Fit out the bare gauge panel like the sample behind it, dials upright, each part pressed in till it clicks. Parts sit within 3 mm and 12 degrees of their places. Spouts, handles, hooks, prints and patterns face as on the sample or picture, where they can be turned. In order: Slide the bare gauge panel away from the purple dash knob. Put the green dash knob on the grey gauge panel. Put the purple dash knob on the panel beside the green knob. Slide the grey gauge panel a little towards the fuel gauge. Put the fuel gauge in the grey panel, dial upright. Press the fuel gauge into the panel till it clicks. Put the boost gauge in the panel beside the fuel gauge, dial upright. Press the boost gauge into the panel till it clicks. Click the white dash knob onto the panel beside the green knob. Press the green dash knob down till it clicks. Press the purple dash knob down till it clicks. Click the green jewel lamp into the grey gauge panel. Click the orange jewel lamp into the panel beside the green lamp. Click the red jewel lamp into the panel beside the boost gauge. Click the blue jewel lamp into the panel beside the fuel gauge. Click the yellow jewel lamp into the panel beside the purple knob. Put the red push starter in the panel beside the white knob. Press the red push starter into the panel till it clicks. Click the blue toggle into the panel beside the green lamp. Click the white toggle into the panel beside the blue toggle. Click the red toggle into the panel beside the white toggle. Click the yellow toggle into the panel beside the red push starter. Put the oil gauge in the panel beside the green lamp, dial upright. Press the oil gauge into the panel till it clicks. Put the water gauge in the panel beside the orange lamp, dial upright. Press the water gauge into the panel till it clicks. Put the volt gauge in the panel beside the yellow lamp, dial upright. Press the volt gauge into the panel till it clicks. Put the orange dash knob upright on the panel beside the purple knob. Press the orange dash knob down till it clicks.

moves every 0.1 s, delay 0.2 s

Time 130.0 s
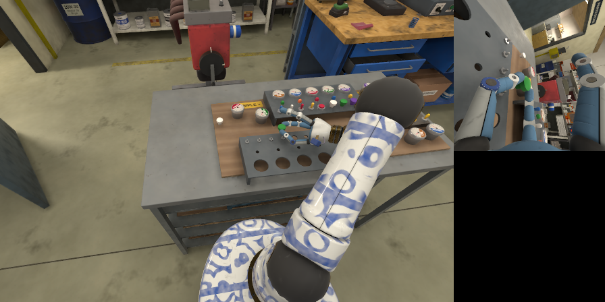C553 R551636383408520534516440578068t500482647i571541646m477512649e573559327

hold
R501502500
hold
hold
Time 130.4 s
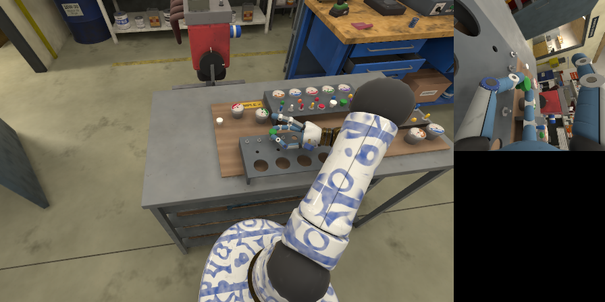C553 R547638382406519529513440579068t500482647i571541646m477512649e573561328

hold
R500503499
R500507498
R501509498
R500508499
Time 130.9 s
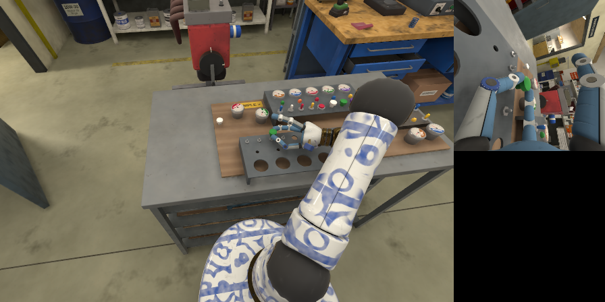C553 R547640381406519529512439579068t500482647i571541646m477512649e574562329

R500505500
hold
hold
hold
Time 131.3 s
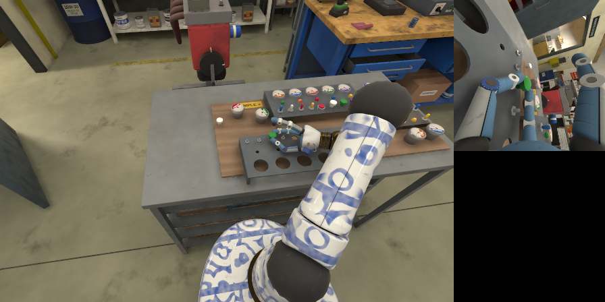C553 R547642381406519529513440579068t500482647i571541646m477512649e574563329

hold
Rt500497499m496502500
Rm497502500
Rt500497499
Rt500497499m497502500
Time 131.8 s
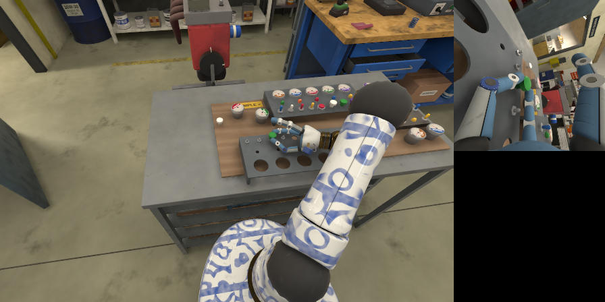C553 R547642381406519529513440579072t500479646i571541646m475514649e574563329

Rt500495500m497502499
Rt500494500
Rt500493501
Rt500493501m499501499
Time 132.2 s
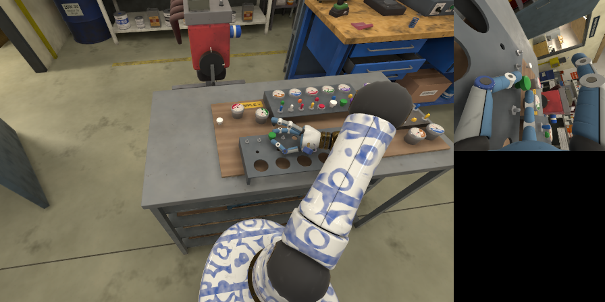C553 R547642381406519529512440579077t500475646i571541646m473515648e574563329

Rm500500499
hold
hold
hold
R505490499500502500500
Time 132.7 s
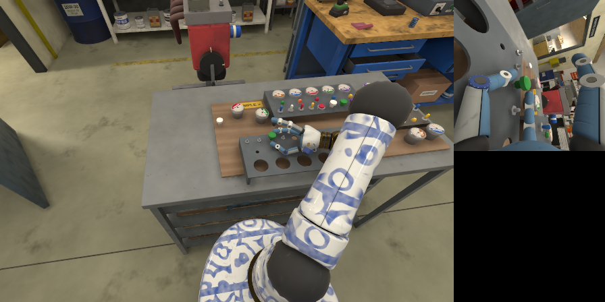C553 R547642381406519529512440579082t500468647i571541646m472516647e574563329

R512481498499505500500
R523484497498509500500e501488489
R532493497497514500500
R536498497497517501500
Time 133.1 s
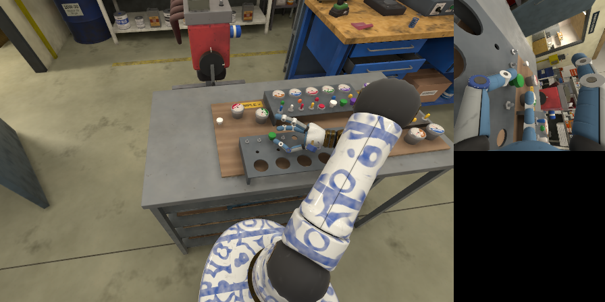C553 R552637381409519536518441578082t500468647i571541646m472516647e574559326

R536498495497517501500
R537499495497516501500
R537500496497516501500
R536501497497517501500
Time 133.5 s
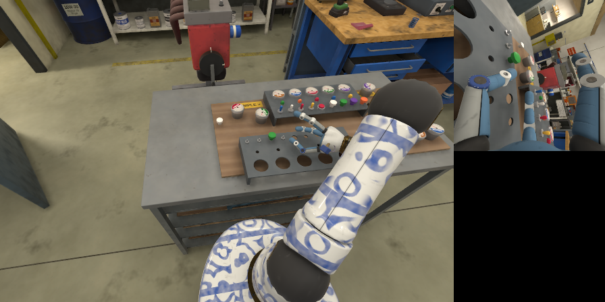C553 R569636380420521557538445574082t500468647i571541646m472516647e579556320

R536501497498517501500
R535503496498517502500
R535506496497517502500
R529509497498515502500
